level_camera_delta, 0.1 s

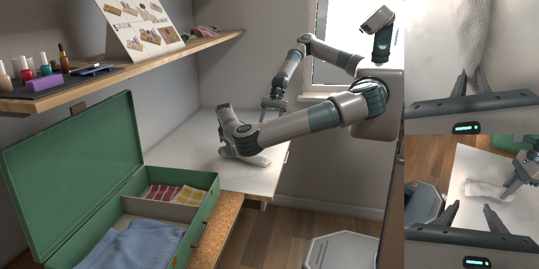R 296 605 1486, -32 83 -46, -91 -14 39, 73. L 107 694 1454, 13 94 32, -36 34 -87, 25. Base. Camera 738, -2 38 93, 100 7 0

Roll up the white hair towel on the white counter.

R501497495512488508500 L500500500500500500499 B500500500
